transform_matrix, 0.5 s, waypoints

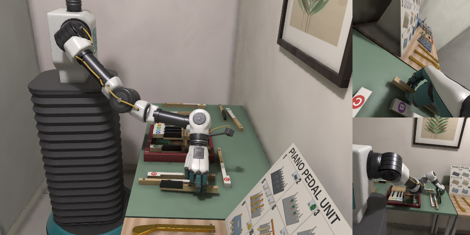R 488 -617 31, -1 -4 -100, -17 -98 5, 8, tips 15 34 124, 24 57 125, 6 56 125, -10 40 61, -21 40 55. Base. Camera 327 -1432 665, 8 91 -42, 100 -8 2
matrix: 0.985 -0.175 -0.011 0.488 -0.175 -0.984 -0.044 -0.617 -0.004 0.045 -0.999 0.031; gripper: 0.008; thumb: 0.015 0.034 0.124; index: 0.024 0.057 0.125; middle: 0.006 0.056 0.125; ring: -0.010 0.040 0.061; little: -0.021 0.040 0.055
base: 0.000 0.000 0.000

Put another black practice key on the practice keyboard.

matrix: 0.984 -0.175 -0.008 0.488 -0.176 -0.984 -0.038 -0.617 -0.001 0.039 -0.999 0.079; gripper: 0.000; thumb: 0.016 0.048 0.119; index: 0.023 0.051 0.123; middle: 0.006 0.050 0.123; ring: -0.010 0.041 0.057; little: -0.021 0.041 0.052
